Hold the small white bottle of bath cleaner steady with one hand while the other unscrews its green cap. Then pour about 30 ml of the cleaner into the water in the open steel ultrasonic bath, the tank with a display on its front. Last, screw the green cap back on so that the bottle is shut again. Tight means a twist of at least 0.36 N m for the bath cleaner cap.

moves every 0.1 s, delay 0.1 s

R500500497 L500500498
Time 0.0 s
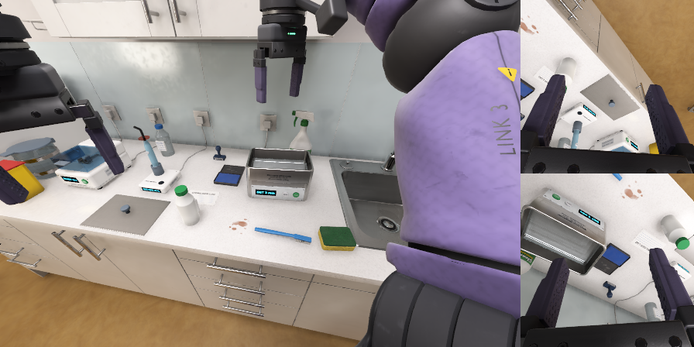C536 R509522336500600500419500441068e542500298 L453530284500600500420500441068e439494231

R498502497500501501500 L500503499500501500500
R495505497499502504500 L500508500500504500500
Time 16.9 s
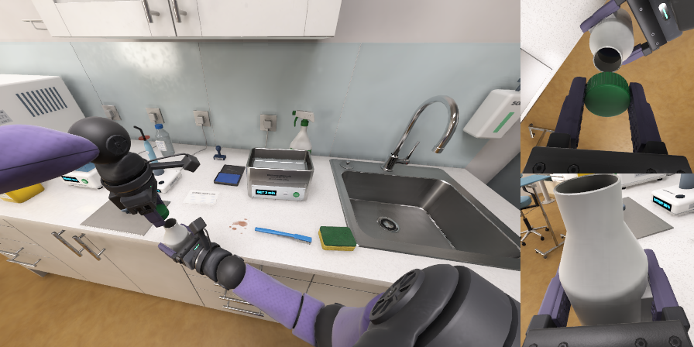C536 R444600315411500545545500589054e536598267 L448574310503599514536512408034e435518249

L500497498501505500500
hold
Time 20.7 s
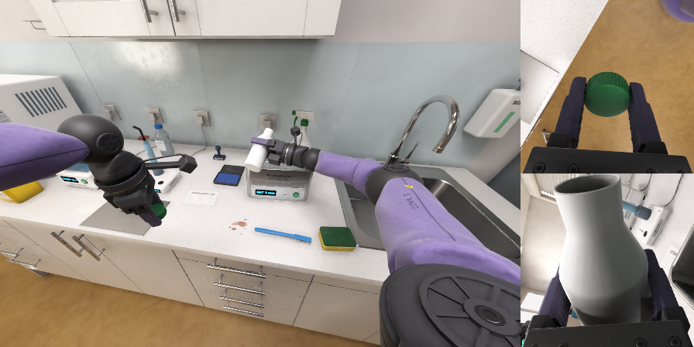C537 R495568377409500541520587544054e559551306 L447573309504599514531513406034e433518247

hold
hold
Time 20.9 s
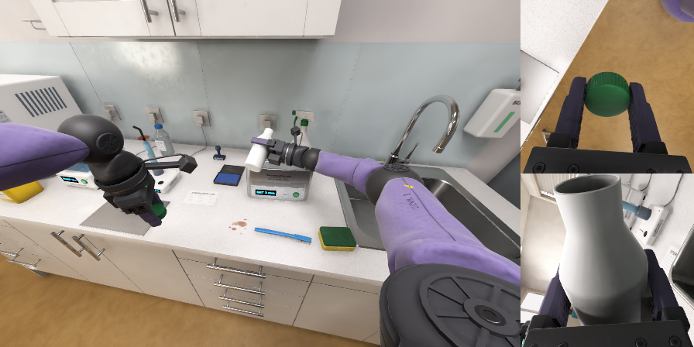C537 R495568377409500541520587544054e559551306 L447573309504599514531513406034e433518247

hold
hold
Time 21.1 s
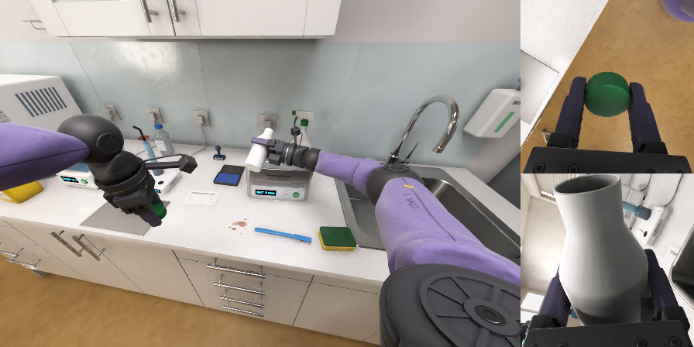C537 R495568377409500541520587544054e559551306 L447573309504599514531513406034e433518247

R500499497497500502500
R499500496494500503500
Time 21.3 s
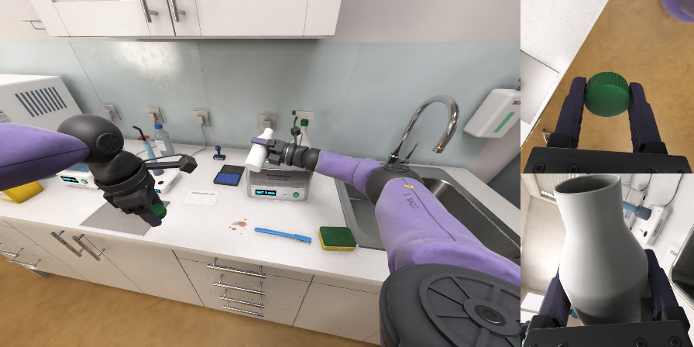C537 R495568377409500541520588544054e559551306 L447573309504599514531513406034e433518247

R499502496490500505500
R500503496488500506500
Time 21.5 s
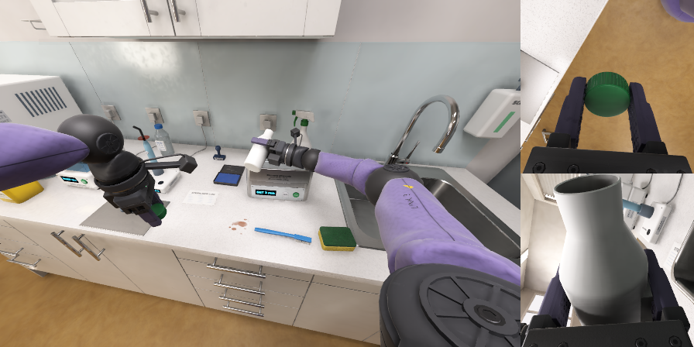C537 R495568376409500542517591538054e559551306 L447573309504599514531513406034e433518247

R499503496487500507500
R499503496486500507500
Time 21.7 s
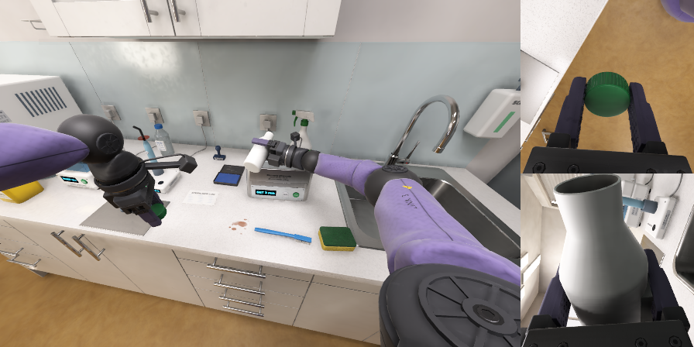C537 R495570376409499542513595529054e559551306 L447573309504599514531513406034e433518247

R499502496489500505500
R499500496493500503500
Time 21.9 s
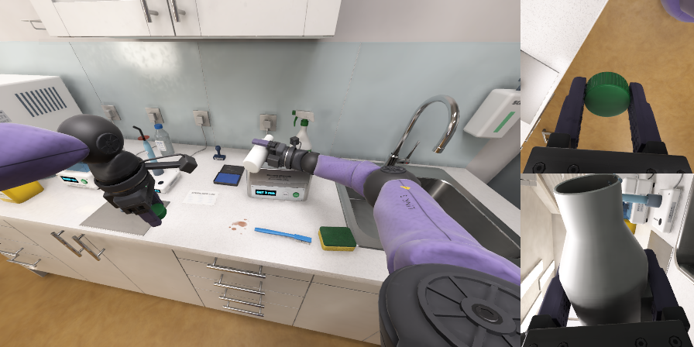C537 R495571376409499542508598519054e559552306 L447573309504599514531513406034e433518247

hold
R500499497
